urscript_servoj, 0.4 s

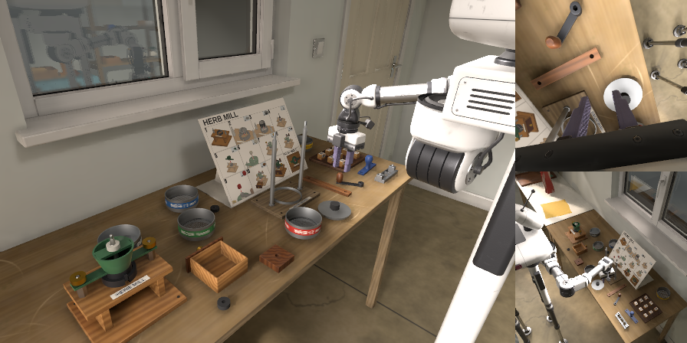R joints 97 102 -96 120 -82 79 121, 573 -258 130, 0 1 -100, -99 17 0, 35. Torso joints 645. Base. Camera 108 648 590, 61 -66 -45, -73 -69 2
servoj([1.6993, 1.7796, -1.6714, 2.0864, -1.4249, 1.3792, 2.1032])
rq_move(174)
set_torso([0.645])
set_base([0.000, 0.000, 0.0000])

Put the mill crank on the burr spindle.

servoj([1.7015, 1.7213, -1.7474, 1.8465, -1.4645, 1.3587, 2.1314])
